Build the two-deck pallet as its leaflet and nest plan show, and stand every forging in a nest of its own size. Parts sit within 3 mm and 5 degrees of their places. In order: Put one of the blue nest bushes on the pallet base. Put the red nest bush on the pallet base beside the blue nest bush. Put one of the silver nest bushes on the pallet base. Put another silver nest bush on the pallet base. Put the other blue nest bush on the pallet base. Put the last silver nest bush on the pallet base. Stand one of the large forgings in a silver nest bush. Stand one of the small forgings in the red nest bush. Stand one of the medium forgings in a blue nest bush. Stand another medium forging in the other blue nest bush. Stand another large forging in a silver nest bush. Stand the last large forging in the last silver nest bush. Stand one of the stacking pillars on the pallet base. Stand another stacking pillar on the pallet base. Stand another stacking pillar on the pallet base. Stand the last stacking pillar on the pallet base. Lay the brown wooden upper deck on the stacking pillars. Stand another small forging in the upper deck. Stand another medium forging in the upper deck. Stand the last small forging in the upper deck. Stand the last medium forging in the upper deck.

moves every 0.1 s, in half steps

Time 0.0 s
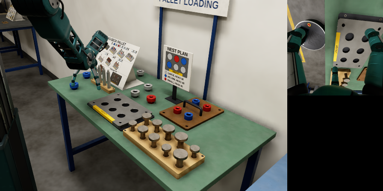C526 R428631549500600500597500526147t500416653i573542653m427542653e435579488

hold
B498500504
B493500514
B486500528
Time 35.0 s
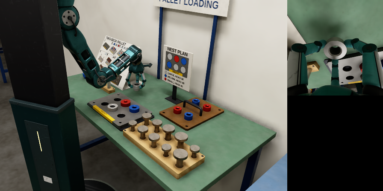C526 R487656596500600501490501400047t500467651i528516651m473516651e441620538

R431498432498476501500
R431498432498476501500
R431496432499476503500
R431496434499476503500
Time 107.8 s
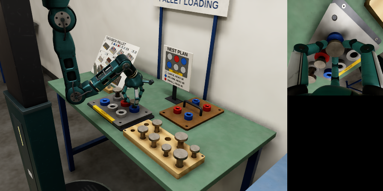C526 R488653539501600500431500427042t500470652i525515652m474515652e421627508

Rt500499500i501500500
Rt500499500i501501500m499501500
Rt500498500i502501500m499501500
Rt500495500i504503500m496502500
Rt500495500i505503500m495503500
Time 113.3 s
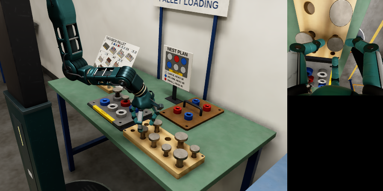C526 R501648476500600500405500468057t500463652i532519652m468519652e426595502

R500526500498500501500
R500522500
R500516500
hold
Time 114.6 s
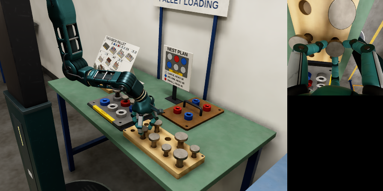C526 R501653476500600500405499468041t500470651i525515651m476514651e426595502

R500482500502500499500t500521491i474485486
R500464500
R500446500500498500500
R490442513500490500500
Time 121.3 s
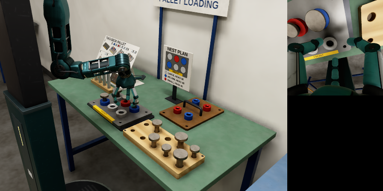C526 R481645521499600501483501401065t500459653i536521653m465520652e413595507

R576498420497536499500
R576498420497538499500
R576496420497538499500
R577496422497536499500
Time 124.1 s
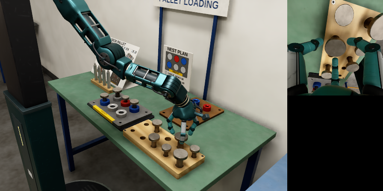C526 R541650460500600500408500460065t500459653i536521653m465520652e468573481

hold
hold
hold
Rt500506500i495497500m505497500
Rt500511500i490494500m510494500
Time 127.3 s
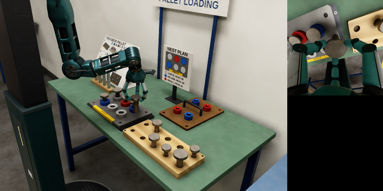C526 R489638523501600500488500401049t500468652i529517652m472516652e424595507

R414494553501464502500
R414494553501464502500
R414494553501464502500
R422496550501468502500
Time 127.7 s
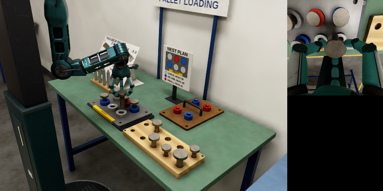C526 R471637534500600499515499401049t500468652i529517652m472516652e411595506

R430498544503472501500
R446502535503478501500
R462504523501484502500
R478504514500490500500
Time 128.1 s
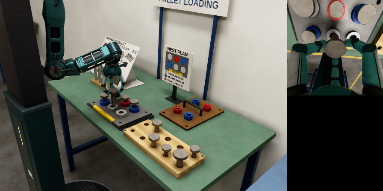C526 R460638541500600500530500405049t500468652i529517652m472516652e405594502

hold
hold
hold
hold
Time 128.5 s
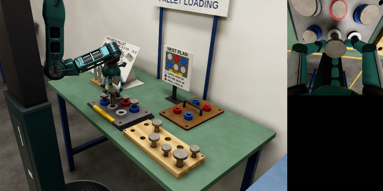C526 R459638541500600500531500405049t500468652i529517652m472516652e404594502

R496502502
R495506502
R496510500
R497512499
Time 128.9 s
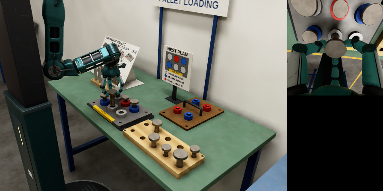C526 R459641542500600500531500405049t500468652i529517652m472516652e403594501

R500516500
R500518500
R500524500
R499530498
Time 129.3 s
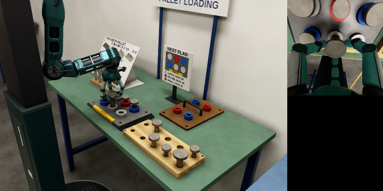C526 R459646542500600500531500405049t500468652i529517652m472516652e403594501

R499528498
R500522500
R500514500
R498508501
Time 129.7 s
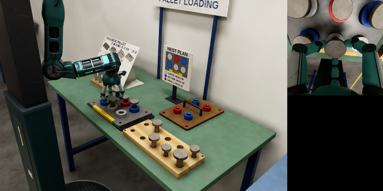C526 R459651542500600500530500405049t500468652i529517652m472516652e402594501

hold
hold
R500502500t500517494i478487491m522488491
R500500500t500506499i492495498m508496498
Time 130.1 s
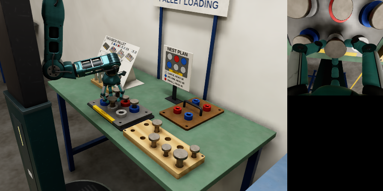C526 R459651542500600500530500405049t500468652i529517652m472516652e402594501

Rt500499500i501500500m499500500
R500496500t500499500
R500488500501500502500t500499500i501501500m499501500
R501478497501502502500t500498500i501501500m499501500
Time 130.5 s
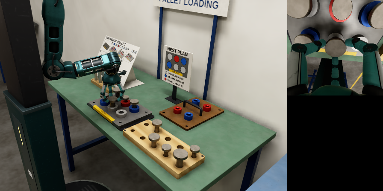C526 R459649542500600500530501405054t500465652i532518653m470518652e402594501

R511474484500510500500t500494500i504502500m495503500
R520476467500518500500t500494500m495503500
R533484450500528500500
R543490439500534500500t500498500
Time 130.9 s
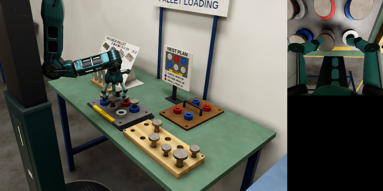C526 R464645534500600501515501401064t500459653i535520653m465520652e402594504

R546496436500536500500
R546498436498536501500
R548498435498538501500
R545498434497538499500
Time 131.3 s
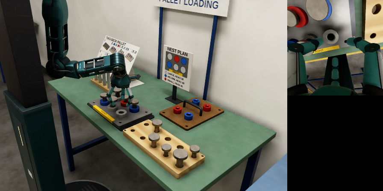C526 R474644520499600502487501401065t500459653i535520653m465520652e406594508

R545498434497536499500
R545498434498536501500
R548498435500538500500
R548500435499538498500
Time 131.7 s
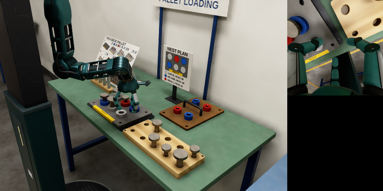C526 R484644506500600502460502408065t500459653i535520653m465520652e414595508

R545500434497536499500
R543498435497536499500
R544498437497536499500
R546498436498536501500
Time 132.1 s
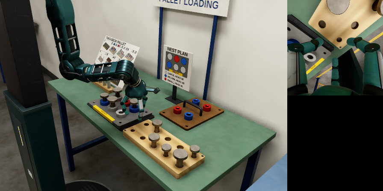C526 R494644492500600501437501422065t500459653i535520653m465520652e422595505

R545498434500538500500
R545498434499538498500
R546498436497536499500
R546498436497536499500
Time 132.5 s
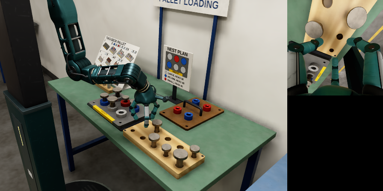C526 R504644477500600501418500443065t500459653i535520653m465520652e431594499

R545498434499536498500
R545498434500538500500
R545498434500538500500
R546498436497536499500
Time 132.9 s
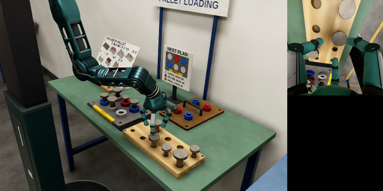C526 R514643463500600501405501468065t500459653i535520653m465520652e440591493

R546498436497536499500
R544498437497536499500
R543498435499536498500
R545498434499538498500
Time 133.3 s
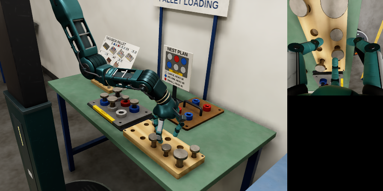C526 R524643449501600501400501494065t500459653i535520653m465520652e449586485

R546498436500538500500
R545500438498536501500
R540500443497532499500
R533502452497526499500
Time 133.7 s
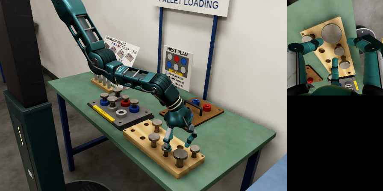C526 R533643436500600501402500520065t500459653i535520653m465520652e460577477

R524506465499520498500
R516508477499514498500
R508506488
hold
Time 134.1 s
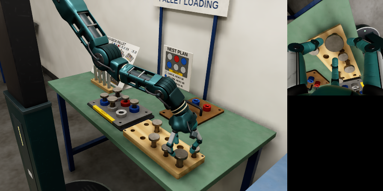C526 R536645432501600500404501528065t500459653i535520653m465520652e466572473

hold
hold
R503510501498500501500
R504518500499500503500
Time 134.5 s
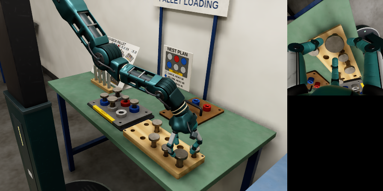C526 R536646432500600500404500528065t500459653i535520653m465520652e466571473

R503524501
R503524501
R498520501
R498512501
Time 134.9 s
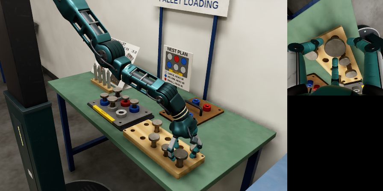C526 R536651432500600500404500528065t500459653i535520653m465520652e469568472

hold
hold
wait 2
Rt500506500i495497500m505497500
R500500500t500511500i490494500m510495500
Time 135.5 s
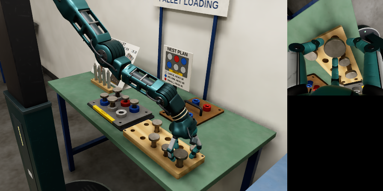C526 R536651432500600500404500528059t500462653i533519653m467519652e469568472

Rt500506499i492495498m507496499
Rt500501500i499499500m501500500
Rt500508498i491495497m508496498
Rt500518495i479488492m519489493
Rt500525490i469482484m529483485
Rt500525490i469482484m529483485
R500492500i470483485m528484486
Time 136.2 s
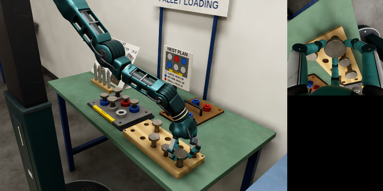C526 R536651432500600500404500528049t500467652i529517652m472516652e469568472

R500482500t500523491i471483485
R502462499t500522491i472484486m527484487
R502444499
R495424504500498500500m526485487
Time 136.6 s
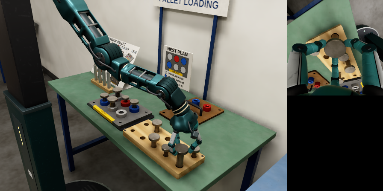C526 R537643432500600500404500528049t500467652i529517652m472516652e466571473

R489412514500494500500
R476422535500484500500
R461444559500472500500
R449468577501464502500
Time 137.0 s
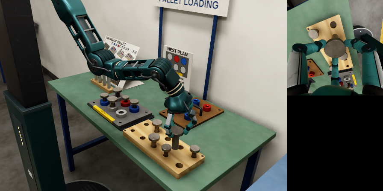C526 R530629441500600499401500514049t500467652i529517652m472516652e459579479

R444484582501462502500
R444492582503462501500
R446496581503462501500
R446496581500462500500
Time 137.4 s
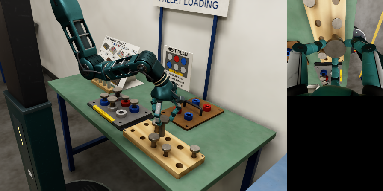C526 R518628458500600499401500486049t500467652i529517652m472516652e448587488

R446498581500462500500
R444498582503460501500
R445498583503460501500
R444498582501462502500
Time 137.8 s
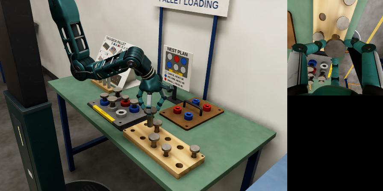C526 R507628476500600499409500459049t500467652i529517652m472516652e437592496

R444498582501462502500
R446496581503462501500
R446496581503462501500
R446496581500462500500
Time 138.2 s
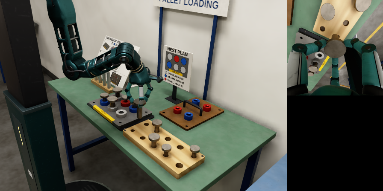C526 R495627493500600499424500435049t500467652i529517652m472516652e426595503

R446498581500462500500
R445498579503462501500
R444498580503462501500
R445500579503464501500
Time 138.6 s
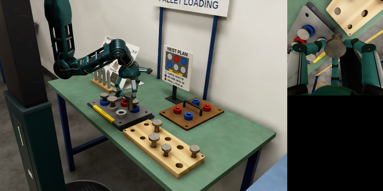C526 R483628510500600499445500416049t500467652i529517652m472516652e415595507

R445506579501464502500
R451520572501466502500
R461536559502472499500
R473542538502482499500
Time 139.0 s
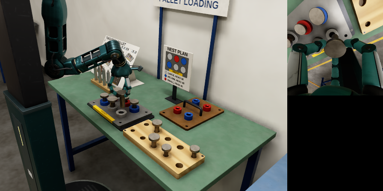C526 R473634524500600499466499406049t500467652i529517652m472516652e405594507

R487538519
R496526506503498501500
R500512500
R500500500500500500500
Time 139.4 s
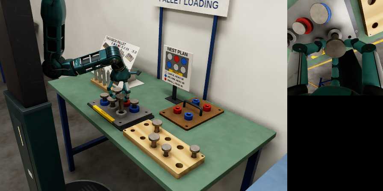C526 R472639525500600500468500405049t500467652i529517652m472516652e402594506

hold
hold
R497502499
R497508499
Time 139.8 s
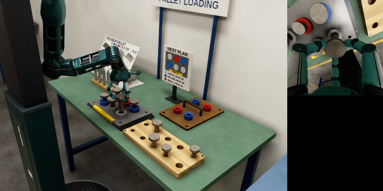C526 R472639526500600500468500405049t500467652i529517652m472516652e402594506

R498510501
R500510500
R500514500
R500518500
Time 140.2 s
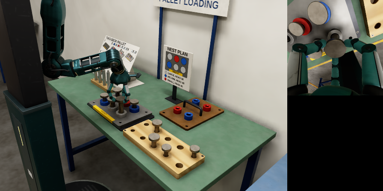C526 R472643526500600500468500405049t500467652i529517652m472516652e401594506

R498524501
R500528500
R500526500
R500520500
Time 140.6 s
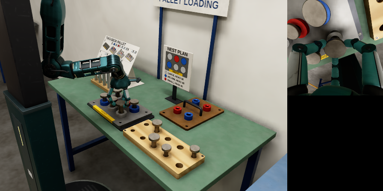C526 R472649526500600500468500405049t500467652i529517652m472516652e400593506

R500514500
R499508498
hold
hold
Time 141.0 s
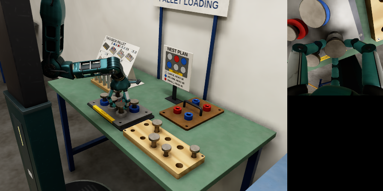C526 R472651526500600500468500405049t500467652i529517652m472516652e400593506

R500500500m527486487
hold
R500502500t500516494i478488491m521489491
R500500500t500506499i492496498m508496498
Rt500499500i501500500m499500500
R500498500t500499500
R500496500t500499500i501501500m499501500
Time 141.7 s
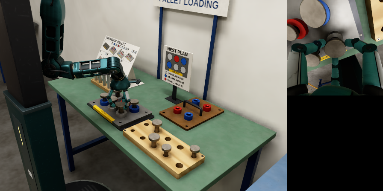C526 R472651526500600500468500405053t500465653i531518653m470517652e400593506

R500488500t500498500i501501500m499501500
R499476503t500495500i505503500m496502500
R493468523502496499500i504502500m495503500
R484466549501492502500m497502500
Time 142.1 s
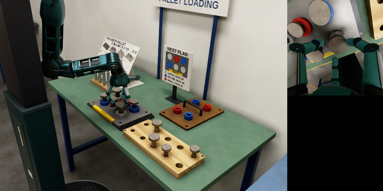C526 R471645529500600500470500405063t500460653i535520653m466520653e400593506

R475470577501490502500
R471474596500488500500
R466476605500488500500
R467478607502488499500
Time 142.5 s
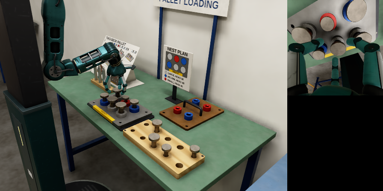C526 R464640549500600499478499402063t500460653i535520653m465520653e403594500

R467480607503486501500
R468480606503486501500
R468478606503488501500
R467478607501488502500
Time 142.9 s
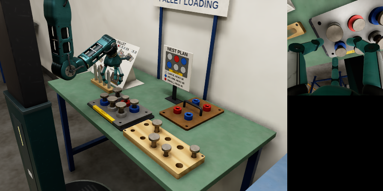C526 R457635572500600500487500401063t500460653i535520653m465520653e414595503

R467480607501486502500
R467480607503486501500
R468478606503488501500
R469478602500488500500
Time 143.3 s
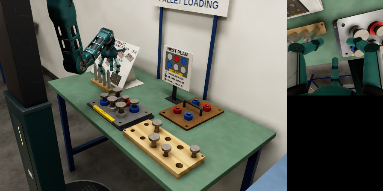C526 R450631595500600500497500400063t500460653i535520653m465520653e423594518

R471482592500488500500
R476488579503490501500
R482496558503492501500
R488502538
